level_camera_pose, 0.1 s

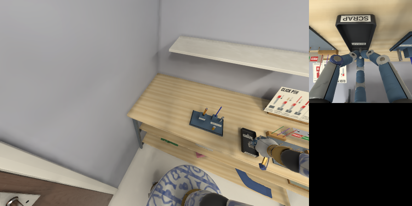R 564 615 253, 29 77 57, -60 -32 73, 2, tips 0 -9 147, 8 4 148, -7 4 147. Base. Camera 695, 0 74 67, 100 0 0
R641654313529577557440468573002t500500500i500500500m500500500 B500500500

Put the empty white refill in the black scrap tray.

R640658311529577557440468573000t500502499i498500498m501500499
